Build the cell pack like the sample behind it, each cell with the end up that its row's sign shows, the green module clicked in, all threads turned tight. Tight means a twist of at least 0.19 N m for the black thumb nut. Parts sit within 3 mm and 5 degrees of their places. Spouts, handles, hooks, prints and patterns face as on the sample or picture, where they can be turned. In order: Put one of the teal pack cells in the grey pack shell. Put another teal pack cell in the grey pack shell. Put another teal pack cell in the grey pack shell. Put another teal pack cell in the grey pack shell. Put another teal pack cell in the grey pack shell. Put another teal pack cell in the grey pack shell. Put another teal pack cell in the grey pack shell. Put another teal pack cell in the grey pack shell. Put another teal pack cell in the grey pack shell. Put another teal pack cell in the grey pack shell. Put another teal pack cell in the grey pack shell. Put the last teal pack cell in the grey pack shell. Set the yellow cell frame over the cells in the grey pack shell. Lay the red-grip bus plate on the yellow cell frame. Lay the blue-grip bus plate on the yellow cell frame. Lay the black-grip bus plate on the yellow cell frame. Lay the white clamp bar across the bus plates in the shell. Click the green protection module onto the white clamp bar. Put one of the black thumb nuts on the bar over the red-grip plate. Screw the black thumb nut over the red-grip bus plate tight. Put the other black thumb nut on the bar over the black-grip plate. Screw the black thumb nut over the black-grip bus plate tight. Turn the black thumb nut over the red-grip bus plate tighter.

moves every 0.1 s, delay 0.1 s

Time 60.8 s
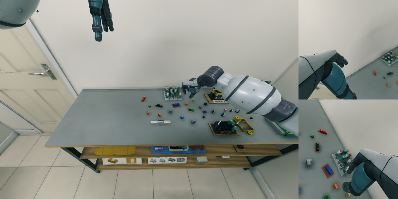C544 R569625399518598511447500585016t521532653i523584655m509554593e645577280 L458519367500600500500500400119t521514652i530370654m506370654e369531309

R459499538500490500500
R463501534501491500500
R468502529501492500500
R479505520501494500500
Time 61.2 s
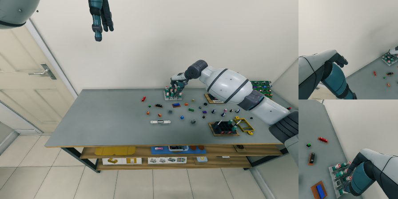C544 R552625414516598513436500577016t521532653i523584655m509554593e630580296 L458519367500600500500500400119t521514652i530370654m506370654e369531309

R488507511
R496507503
hold
hold
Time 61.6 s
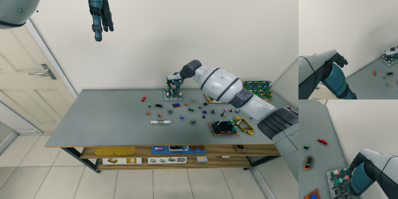C544 R548627419516598514433500574016t521532653i523584655m509554593e624582302 L458519367500600500500500400119t521514652i530370654m506370654e369531309

R500500500
R500501500
R500505500
R500511500e501501499
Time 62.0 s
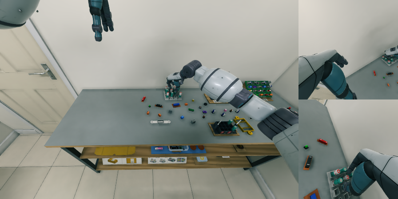C544 R548628419515598514433500574016t521532653i523584655m509554593e624582302 L458519367500600500500500400119t521514652i530370654m506370654e369531309

R500518499500499500500
R500521499t500501500i500499500
R500520499t500504500i500496500
R500515500t500508500i501492500
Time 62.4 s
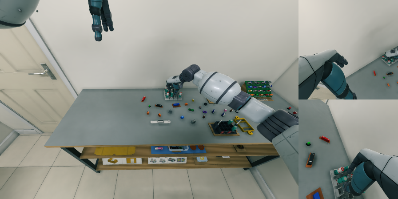C544 R548635418515598514432500574016t521533653i523584655m509554593e624584301 L458519367500600500500500400119t521514652i530370654m506370654e369531309

R500508500t500510500i501490500
Rt500502500i500497500
Rt500498500
Rt501503499i501495499m500500499
Rt501510497i502489497m500500496
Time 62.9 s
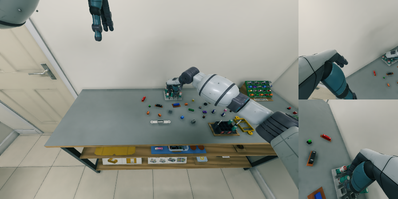C544 R548638418515598515432500574007t521539653i523577655m509554593e623585300 L458519367500600500500500400119t521514652i530370654m506370654e369531309

Rt502516496i503483495
Rm500500496
R500495501m500500496
R500488500t502515496m500500496
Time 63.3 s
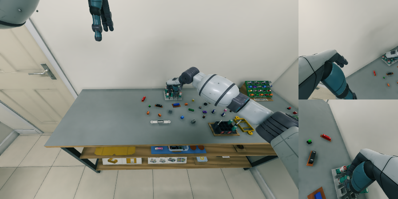C544 R548638418515598515432500574003t521541653i524574654m509554589e623585300 L458519367500600500500500400119t521514652i530370654m506370654e369531309

R502478499m500500496
R505472496500501500500m500500496
R513473489500503500500
R522480481500506500500m500500496
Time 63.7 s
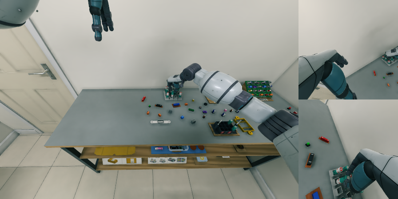C544 R549630418515598515433500574003t521541653i524574655m509555584e625583300 L458519367500600500500500400119t521514652i530370654m506370654e369531309

R532489473500508500500
R538493467500509500500e536490467
R542496464499510500500m500501498e537488463
R543495464499511500500e535487462
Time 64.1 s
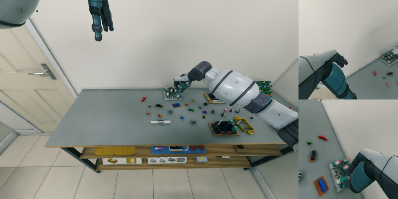C544 R560624407517598514441499580003t521541653i524574655m509555580e636579290 L458519367500600500500500400119t521514652i530370654m506370654e369531309

R542496464499511501500e533487460
R542496464500510500500e532485459
R542496464500510500500e530482459
R542496463499511500500e528479459
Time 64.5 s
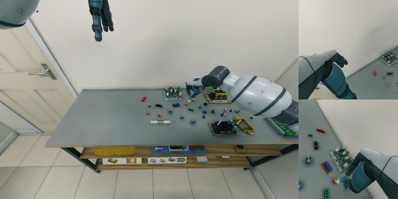C544 R578622392518598511454499589003t521541653i524574655m509556579e651574273 L458519367500600500500500400119t521514652i530370654m506370654e369531309

R542495464499511500500
R542495464499510500500
R542496464499510500500
R542496464499511500500
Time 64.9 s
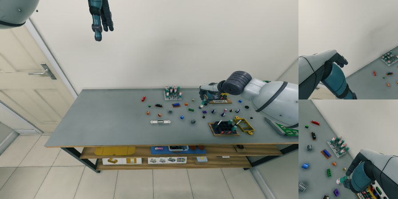C544 R595620377520598508468499595003t521541653i524574655m509556579e662564256 L458519367500600500500500400119t521514652i530370654m506370654e369531309

R542496464499511500500
R542495464499511500500
R542495464499510500500
R542495464500510500500
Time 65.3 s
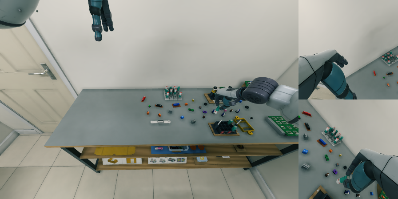C544 R613619361521598504483499599003t521541653i524574655m509556579e669549238 L458519367500600500500500400119t521514652i530370654m506370654e369531309

R538497467500510500500
R533499472499508500500
R522503481499505500500
R513506490499503500500
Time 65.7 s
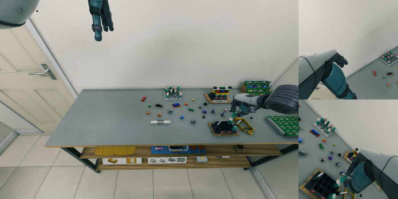C544 R629617347521598502496499600003t521541653i524574655m509556579e671532223 L458519367500600500500500400119t521514652i530370654m506370654e369531309

R505506496
hold
hold
hold
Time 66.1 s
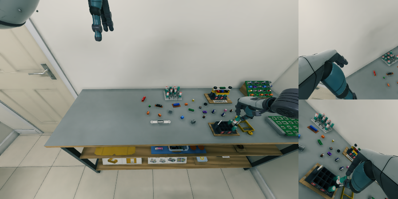C544 R632619344521598500499500600003t521541653i524574655m509556579e671529220 L458519367500600500500500400119t521514652i530370654m506370654e369531309

R499504499
R499510499501500500500
R499518499
R500522500
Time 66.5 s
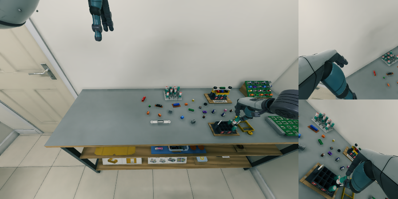C544 R632621344521598501499499600003t521541653i524574655m509556579e671530221 L458519367500600500500500400119t521514652i530370654m506370654e369531309

R500525500
R500525500t502511497i501489497
R500519500t501504499i501496499
R500513500t500499500i500501500
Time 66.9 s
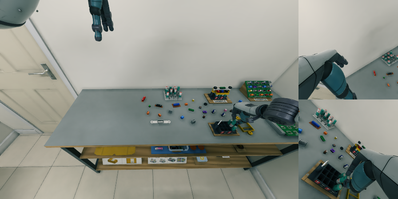C544 R632631344521598501499499600003t521541653i524574655m509556579e671534223 L458519367500600500500500400119t521514652i530370654m506370654e369531309

R500506500
Rt500499500
Rt500499500i500501500
Rt500497500i500503500
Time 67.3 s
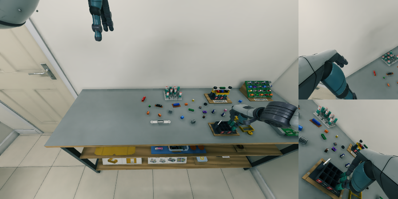C544 R632634344521598501499499600006t521539653i524576655m509556579e671535224 L458519367500600500500500400119t521514652i530370654m506370654e369531309

Rt500496500i499504500
Rt500497500i499505500
hold
hold
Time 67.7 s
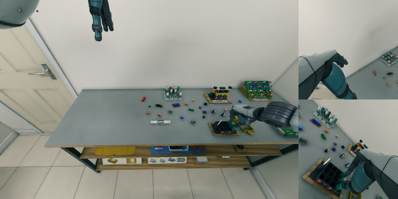C544 R632634344521598501499499600011t521536653i524579655m509556579e671535224 L458519367500600500500500400119t521514652i530370654m506370654e369531309

R500495501
R498490503t500499500i500503500m500499502
R490487512500497500500t500497500m500499507
R481488521500494501500i499502500
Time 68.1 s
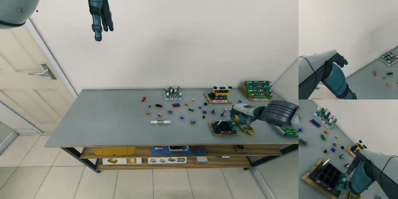C544 R632632345521598501499499600012t521536653i523581655m509555579e671535224 L458519367500600500500500400119t521514652i530370654m506370654e369531309

R472492532500491501500m500500508
R466496538499489501500m500500507
R463498541499488501500m500500506e491539538
R463498542500488501500m500500503e489535539
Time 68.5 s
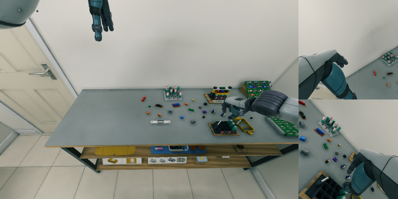C544 R621629357519598503487500599015t521533653i523584655m509554589e670546233 L458519367500600500500500400119t521514652i530370654m506370654e369531309

R463497542500488501500m500500502e486533541
R462498541499489501500e483533543
R463497542500489502500
R463498541500488502500
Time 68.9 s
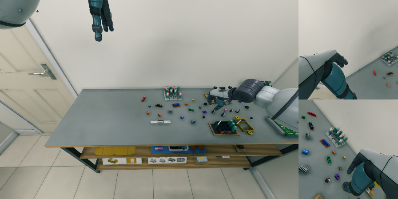C544 R606628374517598505470501596015t521533653i523584655m509554592e664561250 L458519367500600500500500400119t521514652i530370654m506370654e369531309

R463498541500488501500
R463497542500488501500
R463498541500488501500
R463498541500489501500
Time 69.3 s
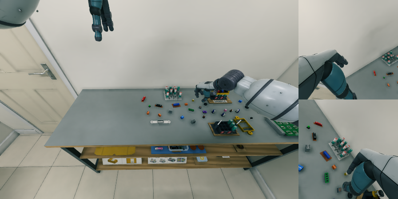C544 R590627392514599506454501589015t521533653i523584655m509554592e654571268 L458519367500600500500500400119t521514652i530370654m506370654e369531309

R462498541500489501500e468510544
R463498541500489502500
R467498537500489502500
R472500531500491501500
